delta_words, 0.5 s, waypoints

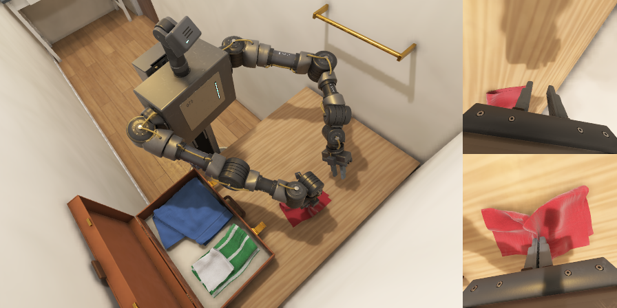R 180 1109 342, 4 100 -6, 82 0 57, 2. L 329 1061 452, 20 83 -51, 66 -50 -56, 29. Base. Camera 1927, -12 87 48, 99 14 0

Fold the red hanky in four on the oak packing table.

R left 1 up 4 close 2 L right 0 B500500500
